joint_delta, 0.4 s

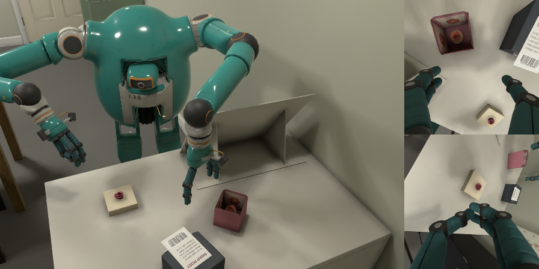R joints 30 79 -12 127 83 -59 0, 446 -237 138, 43 47 -77, 51 58 64, 0, tips 0 -4 143, 12 4 146, -12 4 146. L joints 113 37 -99 62 -72 75 -1, 611 105 132, 8 4 -100, 70 -72 3, 112, tips 0 65 146, 12 -64 147, -12 -64 147. Torso joints 461. Base. Camera 1301 -62 854, -77 19 -61, 21 98 2

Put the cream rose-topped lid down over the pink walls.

R413543569484560533431500t500500500i500498499m500500499 L542403499591428461555499t500500500i500500500m500500500 B500500500
